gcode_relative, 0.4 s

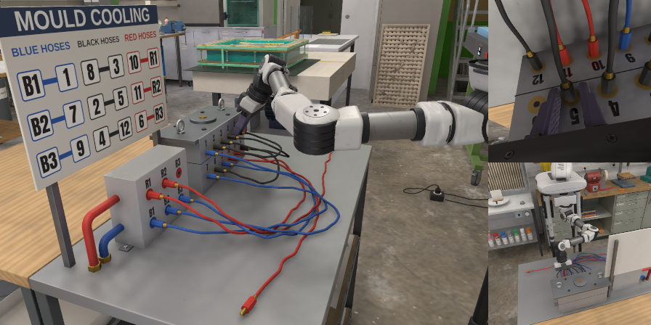R 878 -165 123, 48 2 -87, 0 100 2, 26. Base. Camera 424 891 489, 35 -85 -38, -93 -38 -2

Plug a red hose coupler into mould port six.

G91 G1 X-10.6 Y-4.0 Z22.1 A0.0 B0.1 C-1.2 S25.8
